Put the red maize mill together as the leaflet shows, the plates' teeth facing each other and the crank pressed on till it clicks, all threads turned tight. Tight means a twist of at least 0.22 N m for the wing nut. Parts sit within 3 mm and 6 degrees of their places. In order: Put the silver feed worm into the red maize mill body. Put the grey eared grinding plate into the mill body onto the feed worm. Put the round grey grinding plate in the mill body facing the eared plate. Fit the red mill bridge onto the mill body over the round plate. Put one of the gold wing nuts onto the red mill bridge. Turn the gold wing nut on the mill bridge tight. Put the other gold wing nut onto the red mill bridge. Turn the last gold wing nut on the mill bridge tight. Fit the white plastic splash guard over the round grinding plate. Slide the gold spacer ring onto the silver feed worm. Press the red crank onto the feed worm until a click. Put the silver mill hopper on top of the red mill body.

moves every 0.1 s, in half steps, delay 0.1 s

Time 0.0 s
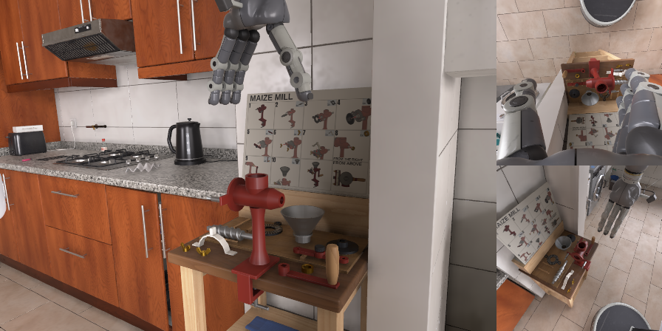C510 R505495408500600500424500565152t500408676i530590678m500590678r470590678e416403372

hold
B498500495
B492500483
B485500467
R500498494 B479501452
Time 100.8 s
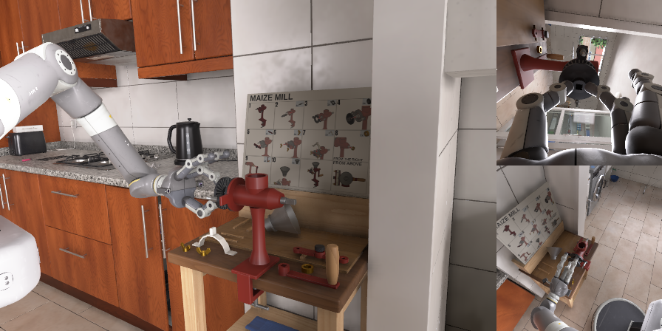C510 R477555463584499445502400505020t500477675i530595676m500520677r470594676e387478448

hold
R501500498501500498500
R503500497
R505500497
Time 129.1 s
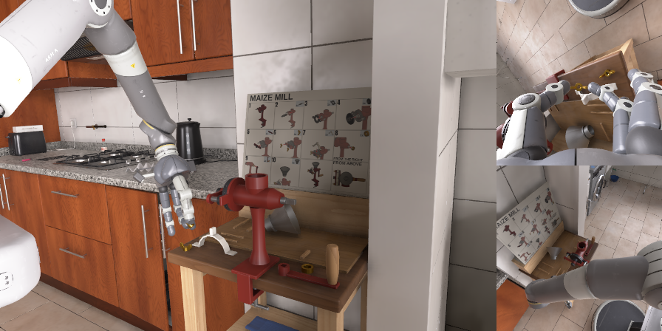C510 R455573465531586459469550581032t500471675i530594676m500526677r470595676e421448421

R497488495510520470500
R500486494510520470500
R499490496508514477500
R499496498505506491500
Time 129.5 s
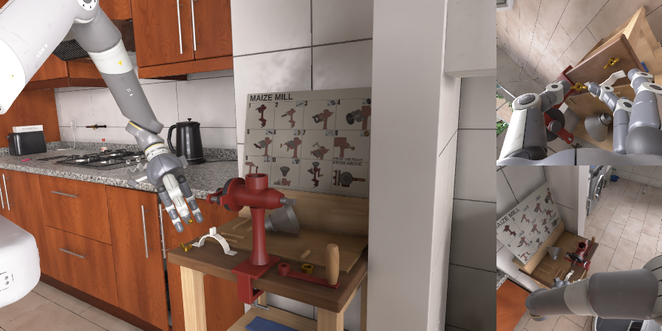C510 R455570464544580460494547588032t500471675i530594676m500527677r470595676e414446421

hold
Rt500520493m500469488r500499500
R500500500t500514496i500498501m500477492r500497501
R501496498502504492500t500509498i500497501m500485496r500497501
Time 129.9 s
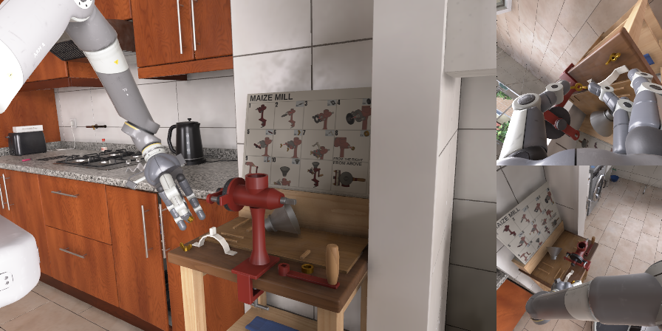C510 R455569464546579460498546589032t500471675i530594676m500527677r470594677e412445421

R501492496509512482500i500498501r500499500
R502488494516516473500t500511497i500501500m500483495r500501500
R502488492516518471500t500513496m500479493
R502488492516518471500t500515495m500477491r500502499
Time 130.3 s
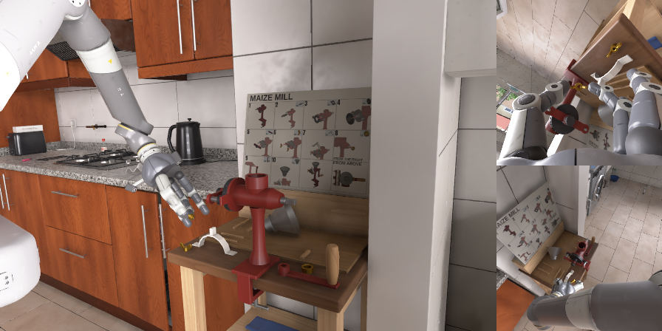C510 R456567463554575462513537592033t500471676i530593677m500527678r470593677e409445421

R502488492516516471500t500517494m500474490
R502488492518516472500t500519494m500472489
R505488491520516472500t500521492m500469487
R507490491520514472500t500521493
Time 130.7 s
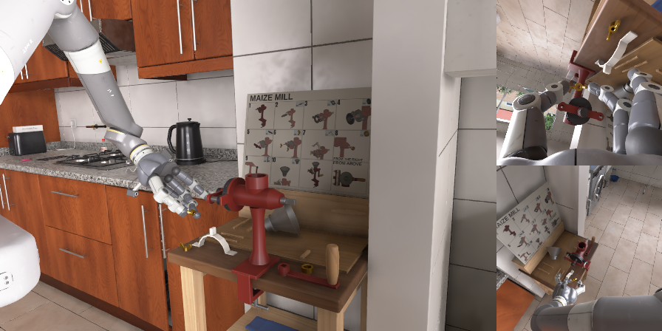C510 R457564461565567464532519593032t500471675i530594677m500526677r470594676e404444422

R505490491520512472500t500520493
R505490491520512472500
R507488491522512473500
R505490491524512473500
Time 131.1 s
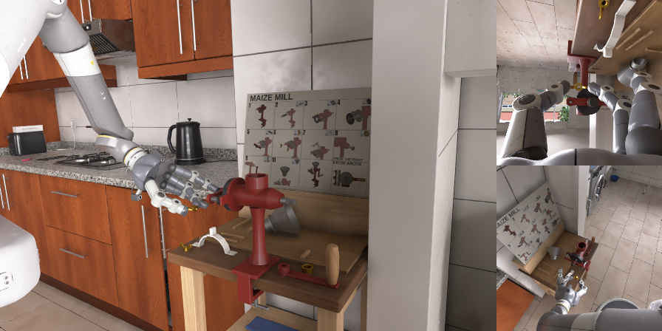C510 R458562460573559467542499591032t500471675i530594677m500527677r470594676e399444422

R505490491524512473500e488504505
R507490490524510473500
R508490492524508473500
R505490491526508474500
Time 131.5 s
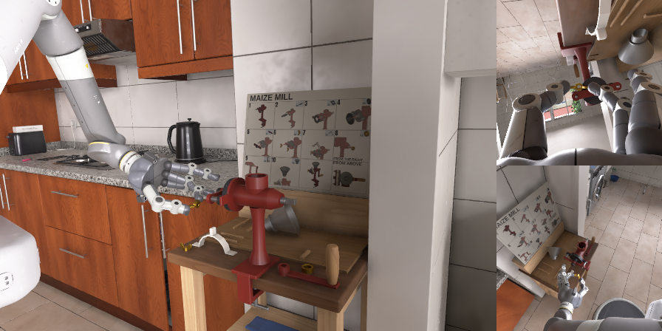C510 R460559458583548470547470583032t500471675i530594677m500526677r470595676e396444423

R505490491526506474500
R507490490525506476500
R507490490527506476500
R507490490527504476500
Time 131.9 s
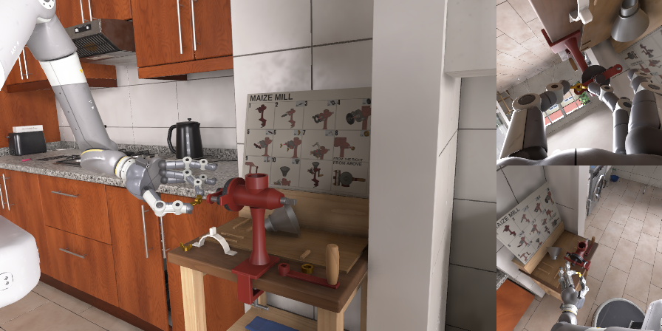C510 R461557456589537475543445572032t500471675i530594677m500526677r470595676e392445425

R507490491527504476500
R509492490522502481500
R511494489516502486500
R511496489510500493500
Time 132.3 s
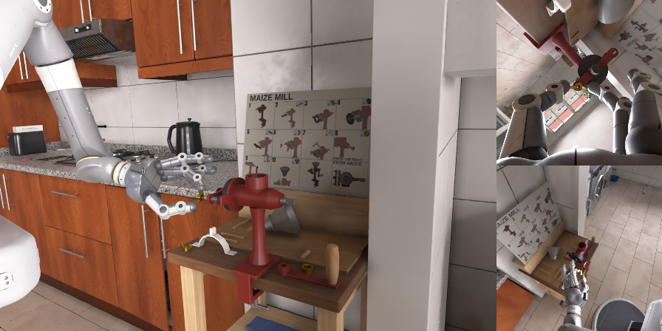C510 R463555454594527478535427559032t500471675i530594677m500526677r470595676e389447426

R510498493503500497500
R507500496t500517494m500473489
Rt500512497i500498500m500481494r500498501
Rt500508498m500487496
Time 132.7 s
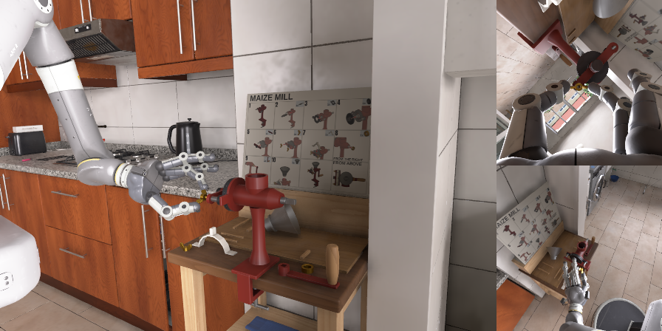C510 R465554452594525479533424556032t500471675i530594677m500527677r470594676e389447427

Ri500499500m500486496r500499501
Ri500501500
R501500498i500502499r500501500
R501500498501496498500
R502500499
R503502497498496499500
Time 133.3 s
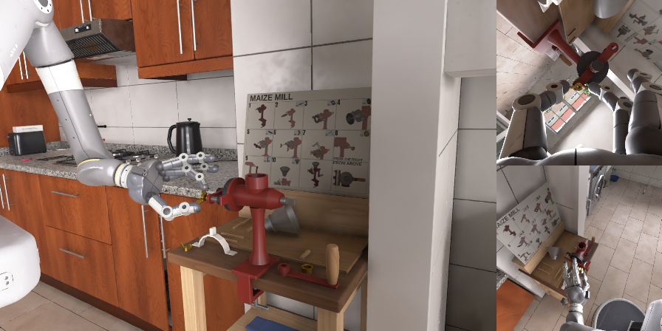C510 R465554452595525479533424557033t500470676i530594677m500527678r470594677e389447427

R506502493498496499500
R506500493
R505498495
R505500497
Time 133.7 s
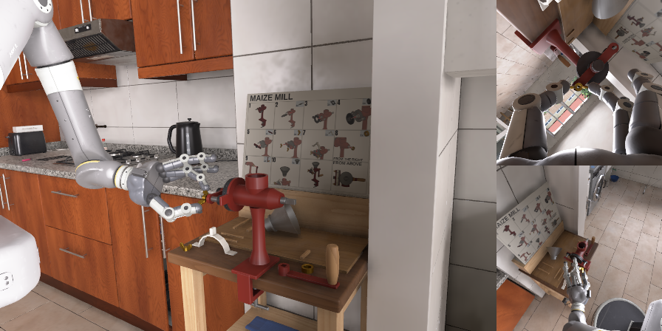C510 R466555451595524482530424558033t500470676i530594676m500527678r470594677e389447427

hold
Rt500511497m500484495r500500499
R502500499t500510497m500485495
Rt500509498m500487496
Rt500511497m500484495r500501500
Rt500505499m500492498
Rt500500499m500499500r500499500
Rt500498500m500501500
Rt500497500m500503500r500499500
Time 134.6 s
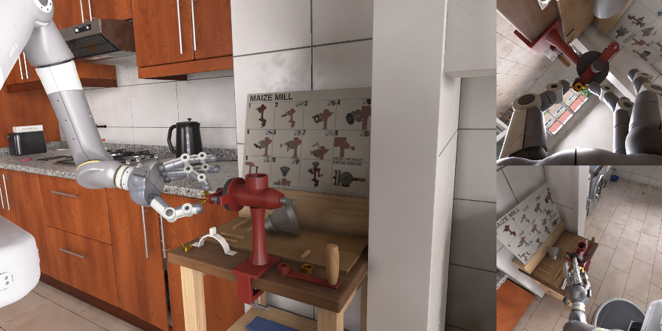C510 R467555451595524482530424558034t500470676i530594676m500527678r470595676e389447427

Rt500496500m500503500
Rt500497500i500502499m500503500r500503499
Ri500506498r500506498
Ri500515492r500515493
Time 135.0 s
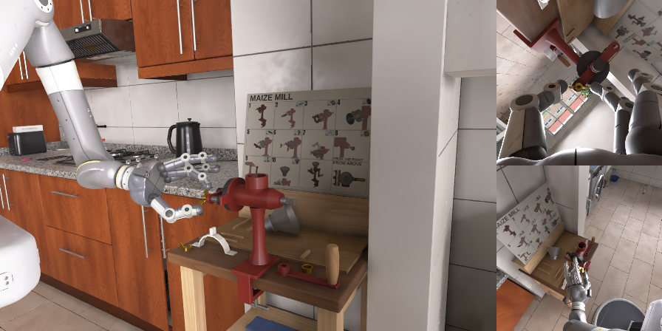C510 R467555451595524482530424558042t500466676i530595676m500531678r470595676e389447427

R502506507498508499500i500517491m500501500r500517491
R506518516493522496500i500516490r500516490
R505530520490532493500i500515490r500515489
R501534513487536494500i500512490r500513490
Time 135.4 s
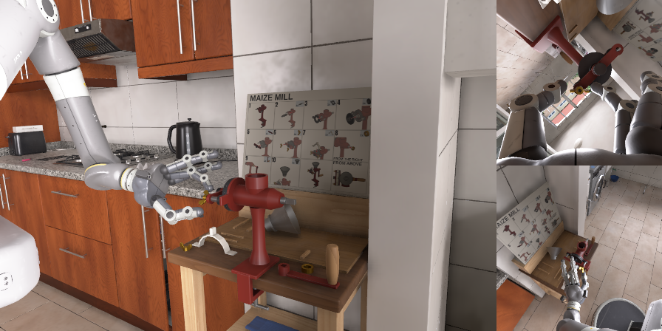C510 R468557453593521471535426557043t500466676i530613666m500532678r470613666e390451431

R496526501489534495500i500509493
R491510493491530495500r500505496
R492494492493520496500i500505496r500502498
R494478492i500503497
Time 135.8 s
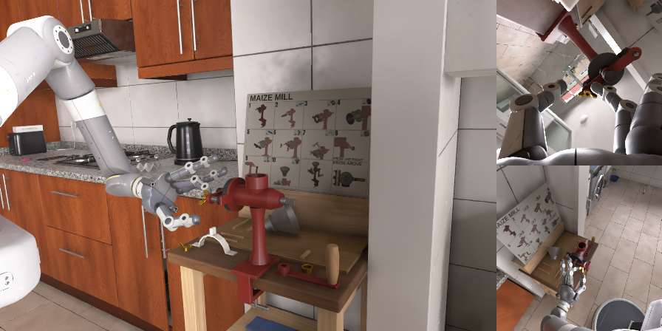C510 R466561452584515448546429553043t500466676i530623659m500532678r470624658e390465441

R493470488500502500500r500501499
R486468477
R480480467i500503497
R475500462
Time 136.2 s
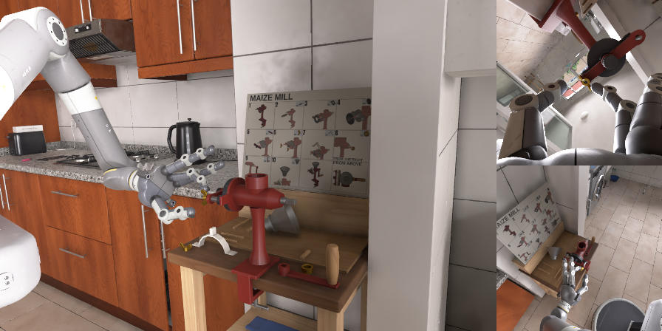C510 R464555449583514446547429553044t500466676i530622659m500533678r470625657e389461439

R480522467
R489538480e508522517
R499544496m500496499
R511542513m500495499
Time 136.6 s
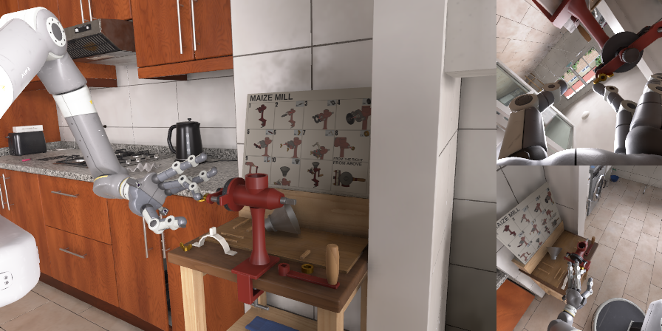C510 R460560443583514446546429553047t500466676i530622659m500536679r470625657e388461439

R519530528m500494499
R525512538
R527490537
R523470529m500503501
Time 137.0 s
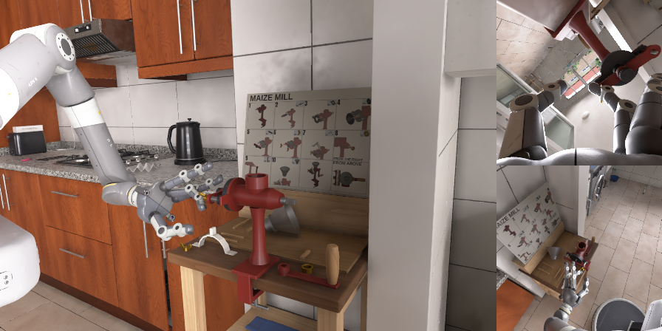C510 R463566448583514446546429553039t500466676i530622659m500527677r470625657e390468444

R513456514m500506502
R501452496m500508502
R489462478m500508502
R481476466m500507501
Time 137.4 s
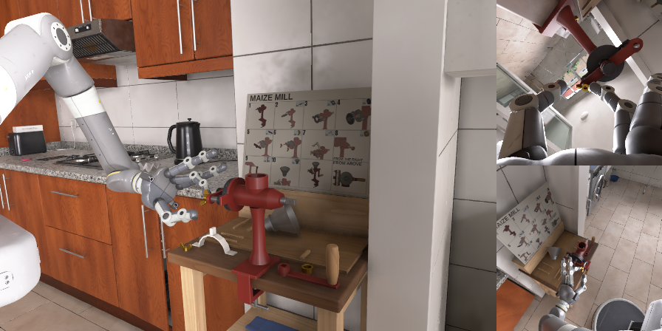C510 R465557451583514446547429553042t500466676i530622659m500530678r470625657e389464441

R477496463
R479518465
R486534477m500498500
R496544493m500496499
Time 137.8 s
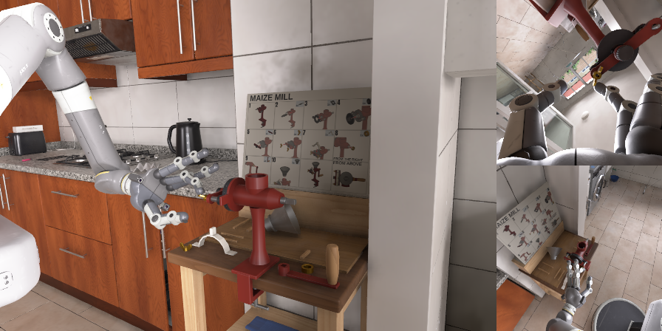C510 R461558444583514446546429553050t500466676i530622659m500539679r470625657e388460438

R506542510m500493499
R517534528m500491499e517536521
R527518539m500493499
R530496542
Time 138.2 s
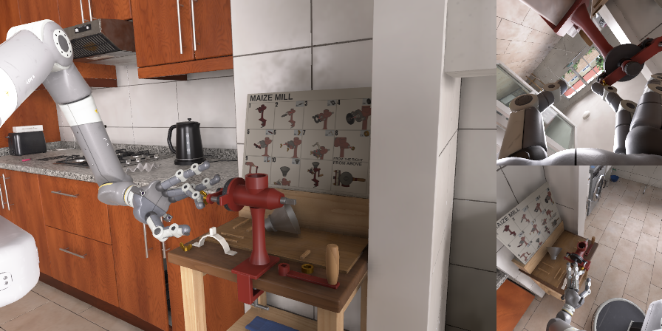C510 R462565445583513445546428552044t500466676i530622659m500533678r470625657e389467443

R525474530
R516458517m500504501
R504454501m500506501
R492458483m500507502
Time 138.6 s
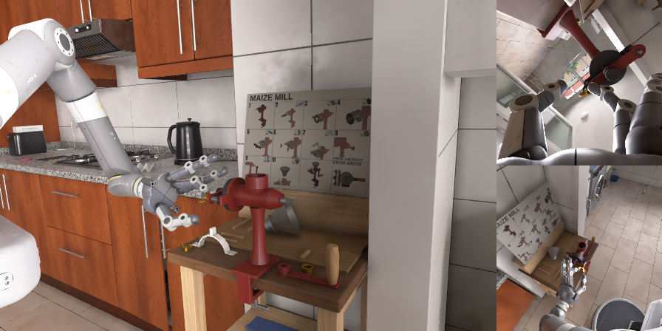C510 R466561452583514446547429553038t500466676i530622659m500526677r470625657e390466442

R481472470m500507501
R475492462m500505501
R477514464
R485532473m500499500
